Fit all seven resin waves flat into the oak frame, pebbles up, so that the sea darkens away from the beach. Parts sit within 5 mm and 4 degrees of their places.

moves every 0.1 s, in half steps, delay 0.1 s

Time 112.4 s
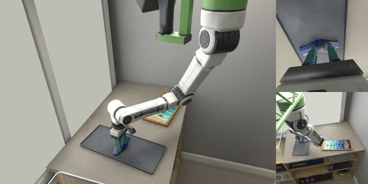C530 R470696446500600500454500411037e552635472

R500506500
hold
hold
hold
hold
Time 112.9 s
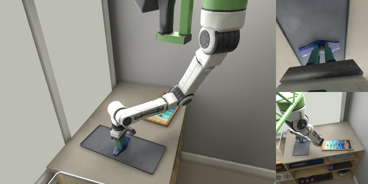C530 R470697446500600500455501411021e551635472

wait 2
R500488500
R501476502
R503462505500498500500
R508456511500492500500e503490522
R518460526500482500500e515486536
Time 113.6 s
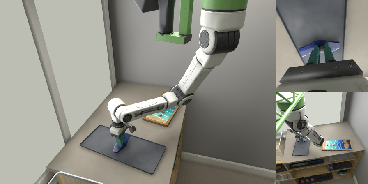C530 R471692447500600500456500410021e552635472

R533472543500474500500e533484543
R547486560500470500500e550482550
R558496574499468498500
R564500584499468498500
R567498588500468500500
